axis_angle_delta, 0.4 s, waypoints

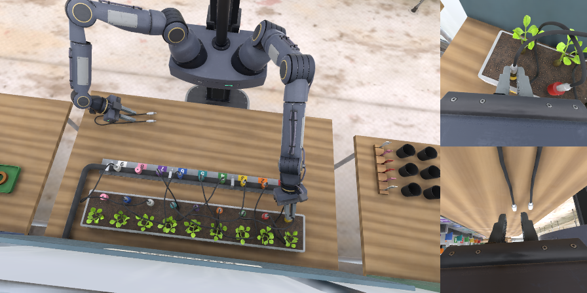R 381 -360 861, -10 71 -70, -99 -13 0, 24. L 755 339 937, 67 21 -71, 28 -96 -1, 11. Base. Camera 891 38 1957, -35 1 -94, -10 99 5

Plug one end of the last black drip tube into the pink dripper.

right position: -0.2 1.0 -0.4
left position: -0.1 -0.1 -0.2; rotation: -0.61 0.79 0.04 0.7; gripper: 0.0
base: 0.0 0.0 0.0
